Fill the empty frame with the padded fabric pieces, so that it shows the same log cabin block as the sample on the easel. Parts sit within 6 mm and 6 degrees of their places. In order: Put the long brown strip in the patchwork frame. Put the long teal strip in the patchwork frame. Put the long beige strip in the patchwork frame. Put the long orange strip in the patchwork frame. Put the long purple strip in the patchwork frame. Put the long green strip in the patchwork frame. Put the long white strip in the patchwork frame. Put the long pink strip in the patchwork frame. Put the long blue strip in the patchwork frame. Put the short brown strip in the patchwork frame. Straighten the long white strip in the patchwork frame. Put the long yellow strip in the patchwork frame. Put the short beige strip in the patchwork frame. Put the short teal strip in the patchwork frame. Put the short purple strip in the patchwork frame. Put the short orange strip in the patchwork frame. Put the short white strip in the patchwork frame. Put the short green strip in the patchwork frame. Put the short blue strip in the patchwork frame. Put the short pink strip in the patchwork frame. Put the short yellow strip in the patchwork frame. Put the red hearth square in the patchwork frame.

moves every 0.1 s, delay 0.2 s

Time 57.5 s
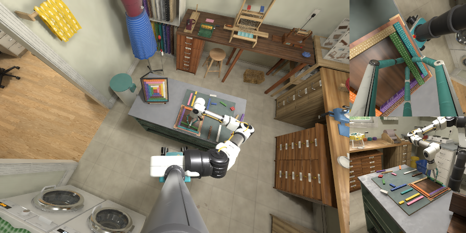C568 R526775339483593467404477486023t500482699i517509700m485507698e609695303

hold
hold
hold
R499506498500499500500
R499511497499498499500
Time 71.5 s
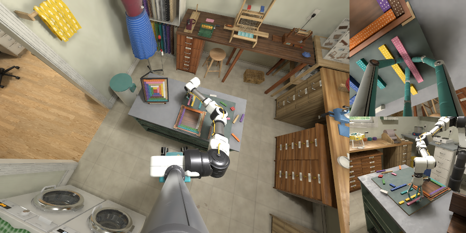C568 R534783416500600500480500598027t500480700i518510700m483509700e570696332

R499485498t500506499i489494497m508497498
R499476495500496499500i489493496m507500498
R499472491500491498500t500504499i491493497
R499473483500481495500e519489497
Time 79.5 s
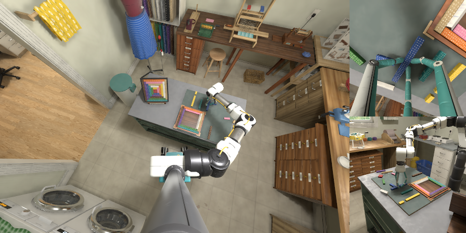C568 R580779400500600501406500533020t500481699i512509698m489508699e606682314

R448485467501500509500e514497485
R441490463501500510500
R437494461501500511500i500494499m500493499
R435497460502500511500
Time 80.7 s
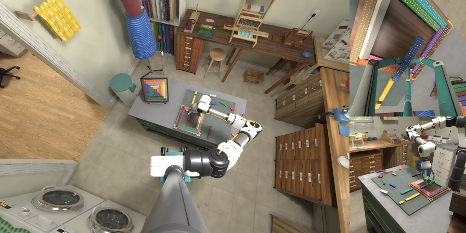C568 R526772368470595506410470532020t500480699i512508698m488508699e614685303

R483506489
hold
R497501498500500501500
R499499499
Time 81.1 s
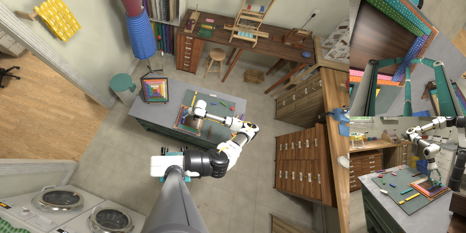C568 R515774361464593507413464532020t500480699i512508698m488508699e613689302

hold
hold
R498505500500499500500
R497510501501499500500
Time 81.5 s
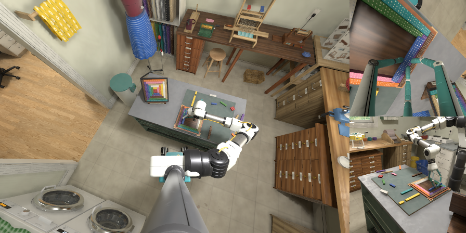C568 R514774361463593507413463532020t500480699i512508698m488508699e613690302

R497510502
R498506503
R498504501503500499500
R497505500504500499500
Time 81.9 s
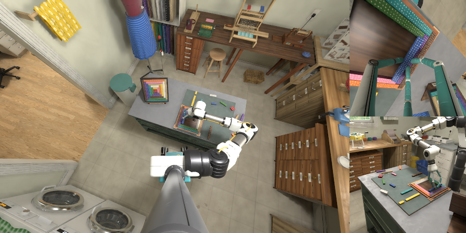C568 R514777361463593507413463532020t500480699i512508698m488508699e612691302

R496504498505500498500
R496502498t500507498i500496499m500496499
R496501499503500499500t500502499i500499500m500499500
Rt500499500i501500500m499500500
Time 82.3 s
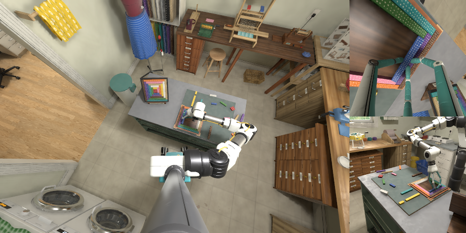C568 R514779362463593509412462530020t500480699i512508698m488508699e611692301

Rt500499500i501501500m499501500
Rt500499500i502501500m498501500
Rt500498500i503501500m497501500
Rt500495500i506503500m493503500
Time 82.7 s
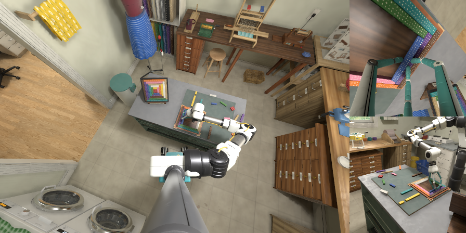C568 R513779363464593512412462529022t500478699i513509698m488508698e611693301

Rt500496500i506503501m493503501
Rt500498500i505502501m494503501
Rt500502500i503501501
Rt500502500
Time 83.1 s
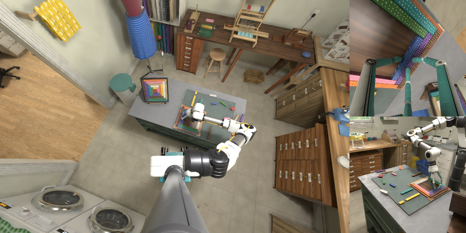C568 R513779363464593512412462529035t500473700i519512699m482511699e611693301

Rm499500500
Ri501500500
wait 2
R500493499
R500487498
R505484495500500499500
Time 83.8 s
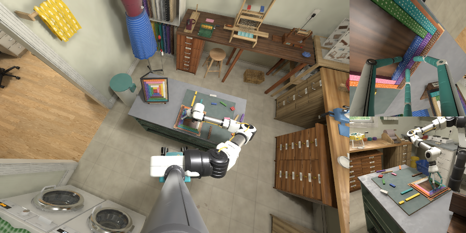C568 R513779362464593512412462529038t500475699i522513699m478513699e611693301

R512485491500500497500
R524488483499500495500
R537490476498500493500
R547493468497500492500
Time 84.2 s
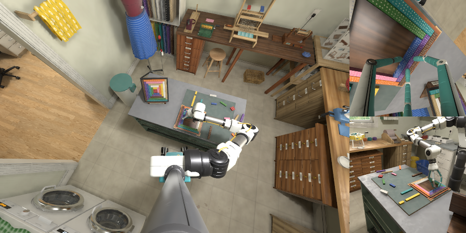C568 R516775361466593512411464529038t500475699i522513699m478513699e613691300

R555495463496500491500
R558497461496500490500
R559498460496500489500
R560498460496500489500
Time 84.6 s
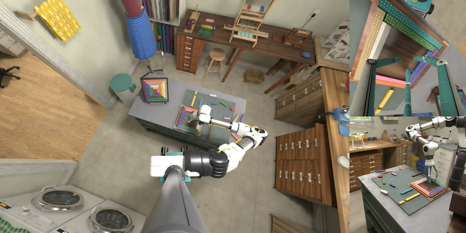C568 R532773351474596509409473530038t500475699i522513699m478513699e621684292

R560498460496500489500
R560499460496500489500
R559501460496501489500
R555503463496501490500
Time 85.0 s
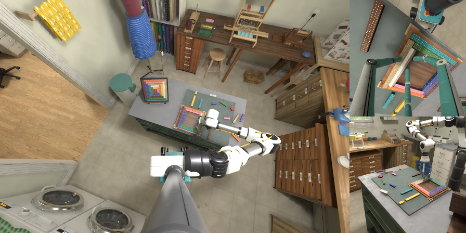C568 R552773338486599506406485531038t500475699i522513699m478513699e629675280

R548504468496500491500
R537507475497500493500
R525508482498500495500
R514506489
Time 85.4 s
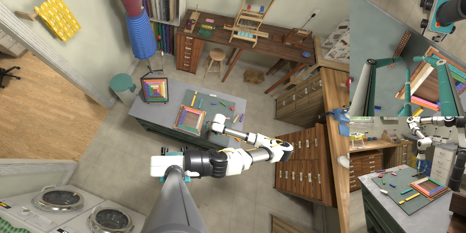C568 R571775327497600501405496532038t500475699i522513699m478513699e633665269

hold
hold
hold
hold
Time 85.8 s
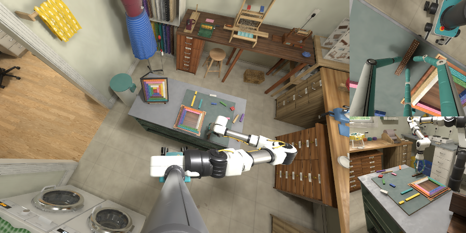C568 R576777323500600500405500532038t500475699i522513699m478513699e634662266

R499507499
R499515499
R499517499
R499514499t500503500i498499500m502499500
R499508499500500499500t500505500i496498500m504498500
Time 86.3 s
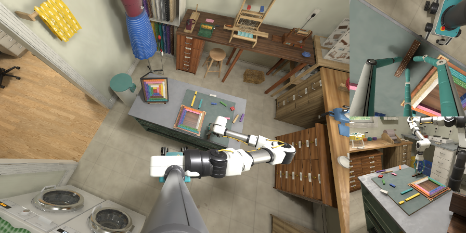C568 R576780323500600500405500532038t500475699i522513699m478513699e634664266

Rt500505500i496498500m504498500
Rt500505500i496498500m504498500
Rt500501500i496497500m504497500
R499499499t500503499i497498499m503498499
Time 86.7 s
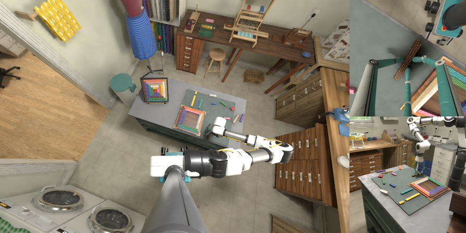C568 R576783323500600500405500532029t500480700i518511699m482511699e633666267

Rt500507497i492495497m507495497
hold
R499498499t500508498m507495498
R499492499i497494499m503495499
R498485500500501500500i499494499m501496499
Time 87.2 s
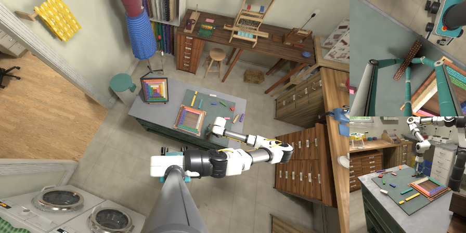C568 R576783323500600500405500532022t500481699i513510698m487510698e633666268

R494477501500504499500i499493499m500495499
R488472504499510498500
R478473508498519496500e496506517
R468478512497528494500
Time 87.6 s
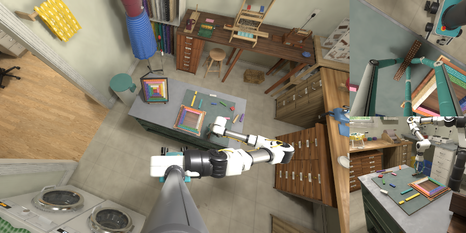C568 R576780323500600500406500533021t500481699i513509698m488509698e633664267

R459485516495535493500i500494499m499494500
R454491519493540492500
R452495521492543492500
R451497521491545493500
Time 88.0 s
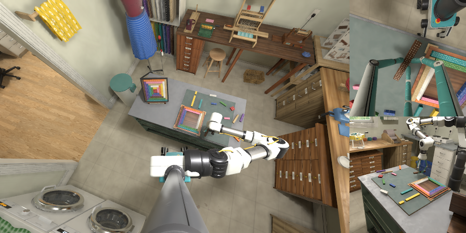C568 R568772327505600496418507557021t500481699i513509698m488509698e631670276

R451498521491545494500
R451498521490545495500e466525545
R452500521489545497500e468520539
R454501521489545498500
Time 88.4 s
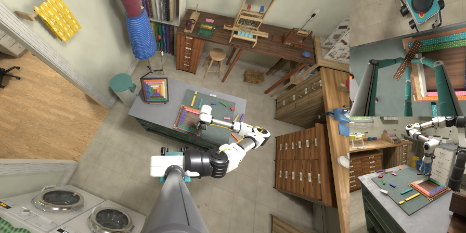C568 R553771333508598483456519588021t500481699i513509698m487509699e620683294

R457505519490542500500
R462507516491537500500
R471510512494529501500
R480511508496520501500
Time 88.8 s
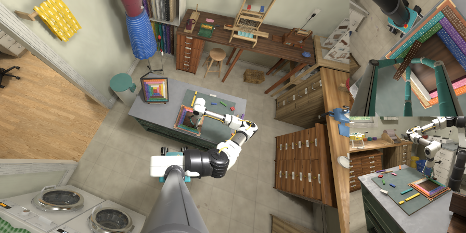C568 R537772339499595469504531595021t500481699i513509698m487509699e610690305

R489509503498511501500
hold
R498501500500502500500
hold
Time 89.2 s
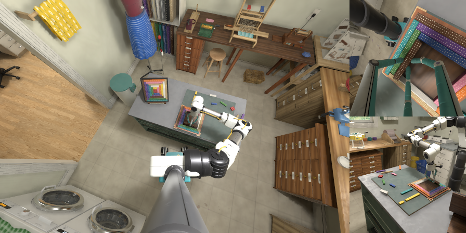C568 R529775342489593464529537588021t500481699i513509698m487509699e606694308

hold
hold
R498505499
R498510498501499500500
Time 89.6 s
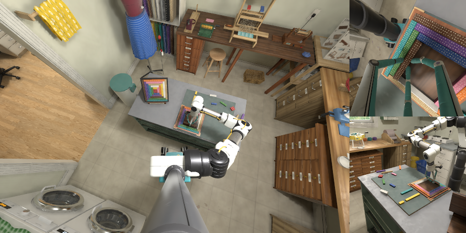C568 R529776342488593464530538588021t500481699i513509698m487509699e605694308

R498513497
R498511496
R498507495500500500500
R498504495t500506498i500495499m499495499
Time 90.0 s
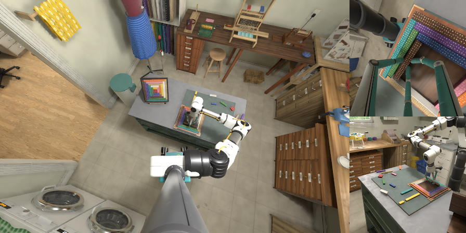C568 R529779342488593465529537588021t500481699i513509698m487509699e605695308

Rt500502500i500498500m499499500
Rt500499500i500501500m499500500
Ri501501500m499501500
Rt500499499i502501500m498501500
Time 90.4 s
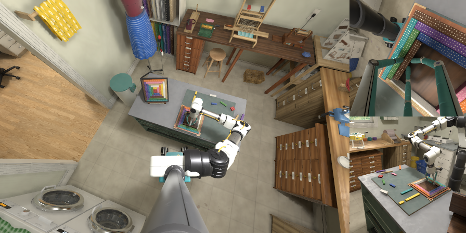C568 R528781341488593465530537588022t500479700i513509698m487509698e605696307

Rt500498500i503501500m497501501
Rt500495500i506502500m494503500
Rt500497501i506502501m493503501
Rt500499500
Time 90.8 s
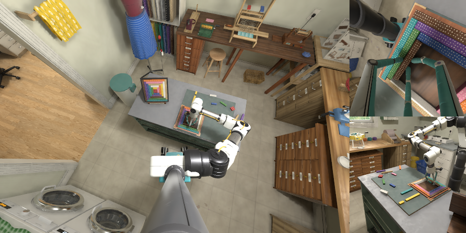C568 R528781341488593465530537588026t500478699i515510698m486510698e605696307

Ri503501501
Rm498500500
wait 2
R499493499t500502499i497498499m503498499
R500487499500499500500t500507499i492495498m509495498
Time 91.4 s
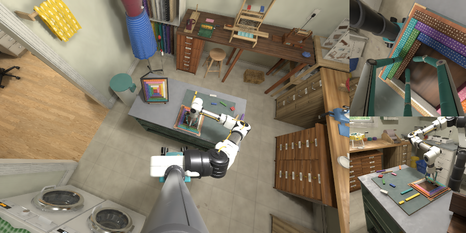C568 R528781341488593465530537588037t500475699i521512699m478513699e605696307

R501483500499496500500t500507499i491495498
R502483502499490500500t500506499m506496499
R505485505497481501500t500495501i506504502m494503502
R508488508496472500500i508504502m493504502
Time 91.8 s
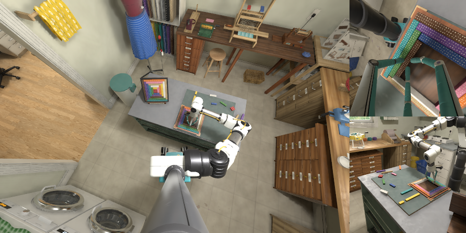C568 R529778341489593464528537588022t500481698i514508698m485509698e605695307

R511492510495465500500
R511495510494459499500
R512497511494456499500e477488529
R512498511494455498500e478475534
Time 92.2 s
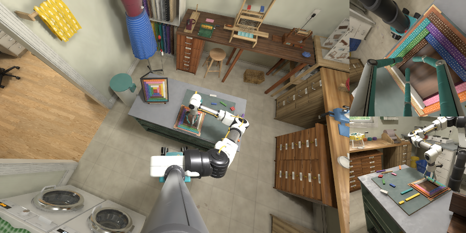C568 R532774343501591459499541591034t500477699i520511699m480511699e601693313

R513498511495455497500e479469534
R513499510495455496500e479468532
R514499509495455496500e480469528
R514500509495455496500e482472523
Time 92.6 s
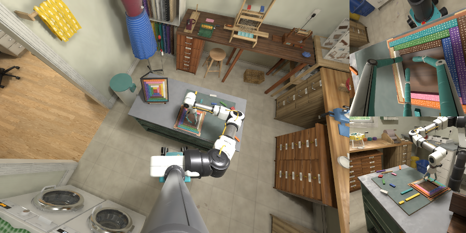C568 R538773347524588459456547576034t500477699i520511699m480511699e594688323

R513502508496458495500e486481516
R512504506497463495500e490489510
R509506504498471496500
R506506502499480497500
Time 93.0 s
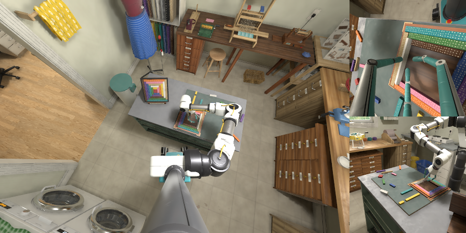C568 R545774351545585472428553544034t500477699i520511699m480511699e588679331

hold
R500502500500495499500
hold
hold
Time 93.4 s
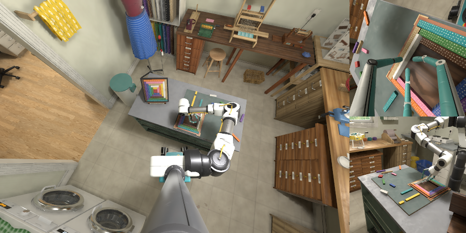C568 R547776352553583481422556527034t500477699i520511699m480511699e586678332

hold
R504506498
R508512497
R510513496
R507510496
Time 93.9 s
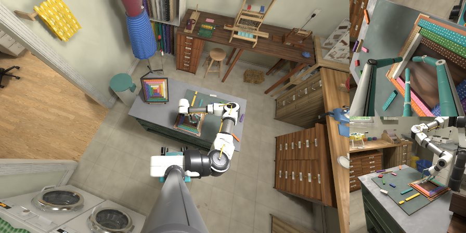C568 R548776353553583482422556526034t500477699i520511699m480511699e586678332

R504506497
R501503498
hold
Ri500501500
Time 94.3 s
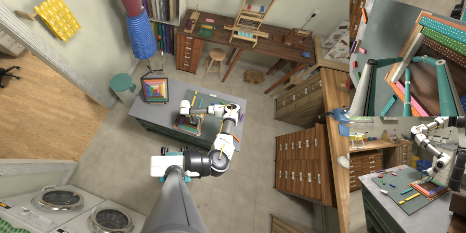C568 R550780352554582482422557526034t500477699i520511699m480511699e587680331

Rt500504500i496499500m504499500
hold
R500500499t500505500i496499500m504499500
Rt500501500i499500500m500501500
Rt500504499i495497499m505498499
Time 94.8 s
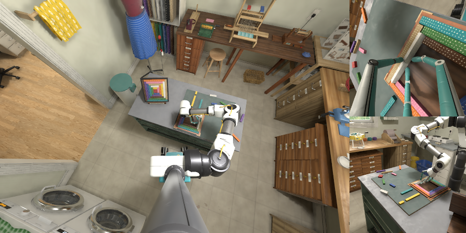C568 R551781352553583482422556526027t500480699i517509699m483510699e587680331

Rt500506498i492496498m507496498
hold
R500499499501500502500t500507498i493496498m506496498
R501498498502500506500
R502496498504500510500
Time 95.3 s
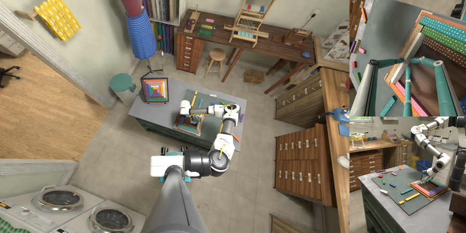C568 R551781352553583482422557526021t500481699i513509699m487509698e587680331

R503496498505500514500
R503495498506500516500
R504495498506500518500
R504494498506500519500
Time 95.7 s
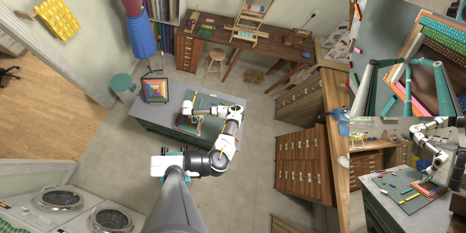C568 R551781351548586484418550527018t500482699i511509698m489509698e594679327

R504494497507501519500
R504494497507501519500
R504494497507500519500
R505494497506500519500
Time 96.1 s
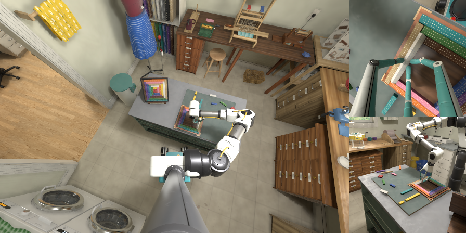C568 R551780352527596491409528530018t500482699i510509698m489509698e606675318

R505494498507500519500
R505495497507500519500
R505496497507500519500
R505496497506500517500
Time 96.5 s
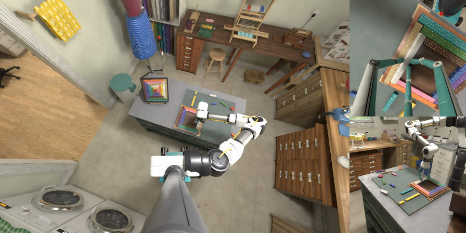C568 R551779352505600498405506532017t500482699i510509698m490509698e617672305

R504496498505500514500
R502497498504500510500
R501498499502500507500
hold
